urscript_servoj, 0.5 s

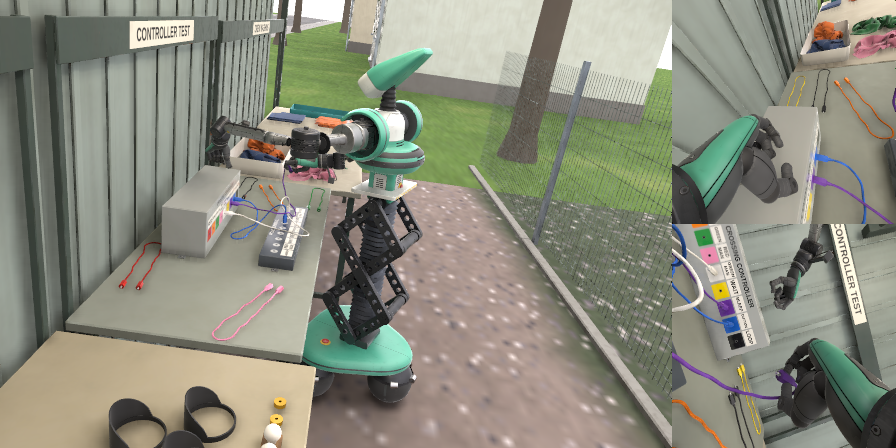R joints 55 12 -96 121 -29 -84 44, 364 146 1006, 79 -3 -61, 43 74 52, 1, tips 12 36 105, 18 58 108, 7 46 61, -11 44 54, -22 42 50. L joints 88 81 -87 82 123 -65 -31, 484 412 1040, -16 -26 -95, -87 50 1, 14, tips 17 -26 106, 17 -68 108, 6 -43 74, -10 -41 66, -21 -39 60. Torso joints 316. Base. Camera -731 2049 1646, 38 -85 -36, -88 -45 13
servoj([0.9628, 0.2147, -1.6802, 2.1167, -0.4983, -1.4735, 0.7720]) # right
rq_move(252) # right
set_thumb([0.012, 0.036, 0.105]) # right
set_index([0.018, 0.058, 0.108]) # right
set_middle([0.007, 0.046, 0.061]) # right
set_ring([-0.011, 0.044, 0.054]) # right
set_little([-0.022, 0.042, 0.050]) # right
servoj([1.5428, 1.4079, -1.5175, 1.4272, 2.1506, -1.1274, -0.5464]) # left
rq_move(217) # left
set_thumb([0.017, -0.026, 0.106]) # left
set_index([0.017, -0.068, 0.108]) # left
set_middle([0.006, -0.043, 0.074]) # left
set_ring([-0.010, -0.041, 0.066]) # left
set_little([-0.021, -0.039, 0.060]) # left
set_torso([0.316])
set_base([0.000, 0.000, 0.0000])

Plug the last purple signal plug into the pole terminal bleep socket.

servoj([1.1215, 0.1808, -1.8888, 2.1020, -0.5594, -1.2774, 0.5640]) # right
rq_move(255) # right
set_thumb([0.019, 0.050, 0.097]) # right
set_index([0.022, 0.043, 0.098]) # right
set_middle([0.007, 0.045, 0.062]) # right
set_ring([-0.011, 0.044, 0.055]) # right
set_little([-0.021, 0.042, 0.051]) # right
servoj([1.5430, 1.4088, -1.5174, 1.4283, 2.1506, -1.1272, -0.5459]) # left
rq_move(216) # left
set_base([0.000, 0.000, 0.0001])
